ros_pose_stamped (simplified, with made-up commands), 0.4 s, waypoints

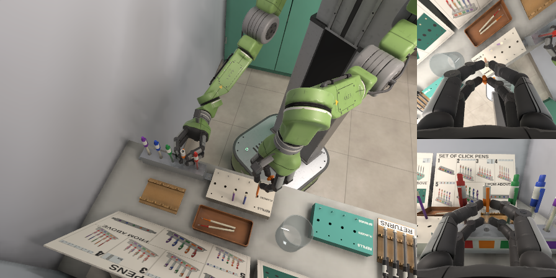R 589 -3 84, 82 57 7, 57 -82 4, 7, tips 18 -11 146, 18 12 146, -18 10 146, -18 -11 146. L 480 222 198, 18 0 -98, -3 -100 0, 4, tips 18 10 148, 18 -10 147, -18 -15 150, -18 8 149. Base. Camera 745 354 833, -29 -42 -86, -80 59 -2
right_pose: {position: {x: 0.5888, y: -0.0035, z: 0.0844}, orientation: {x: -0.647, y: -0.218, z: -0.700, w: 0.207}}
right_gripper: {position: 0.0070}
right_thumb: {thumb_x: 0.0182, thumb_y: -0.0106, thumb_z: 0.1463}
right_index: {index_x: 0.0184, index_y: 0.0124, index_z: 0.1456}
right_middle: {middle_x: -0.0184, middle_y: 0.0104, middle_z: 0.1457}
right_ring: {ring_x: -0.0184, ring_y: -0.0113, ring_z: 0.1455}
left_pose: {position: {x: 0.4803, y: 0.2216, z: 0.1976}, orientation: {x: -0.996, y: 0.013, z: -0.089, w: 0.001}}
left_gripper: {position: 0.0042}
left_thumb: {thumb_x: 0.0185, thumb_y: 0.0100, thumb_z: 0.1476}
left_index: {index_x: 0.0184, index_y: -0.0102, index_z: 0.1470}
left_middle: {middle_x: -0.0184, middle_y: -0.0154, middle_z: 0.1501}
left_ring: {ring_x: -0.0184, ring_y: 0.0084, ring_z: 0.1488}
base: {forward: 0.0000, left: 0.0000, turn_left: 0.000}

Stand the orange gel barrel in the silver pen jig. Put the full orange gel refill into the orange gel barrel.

right_pose: {position: {x: 0.5887, y: -0.0034, z: 0.0844}, orientation: {x: -0.648, y: -0.219, z: -0.700, w: 0.207}}
right_gripper: {position: 0.0000}
right_thumb: {thumb_x: 0.0181, thumb_y: 0.0054, thumb_z: 0.1383}
right_index: {index_x: 0.0194, index_y: -0.0095, index_z: 0.1348}
right_middle: {middle_x: -0.0174, middle_y: -0.0096, middle_z: 0.1357}
right_ring: {ring_x: -0.0174, ring_y: 0.0076, ring_z: 0.1365}
left_pose: {position: {x: 0.5522, y: 0.0933, z: 0.2518}, orientation: {x: -0.987, y: 0.133, z: -0.084, w: -0.012}}
left_gripper: {position: 0.0018}
left_thumb: {thumb_x: 0.0185, thumb_y: 0.0091, thumb_z: 0.1473}
left_index: {index_x: 0.0184, index_y: -0.0086, index_z: 0.1465}
left_middle: {middle_x: -0.0184, middle_y: -0.0056, middle_z: 0.1470}
left_ring: {ring_x: -0.0184, ring_y: 0.0001, ring_z: 0.1457}
